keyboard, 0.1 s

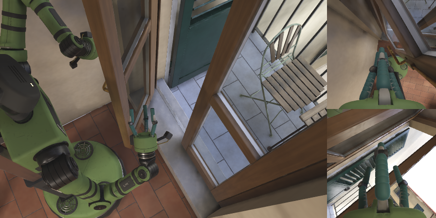R -28 1026 395, -9 -53 84, -15 -83 -54, 71. L -206 1137 699, 33 83 44, 88 -10 -46, 4. Camera 2384, 4 93 36, 100 -4 0

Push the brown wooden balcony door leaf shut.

R> d2 f6 w3 i1 q1 j5 L> d8 f11 w4 i1 e1 l2 z3
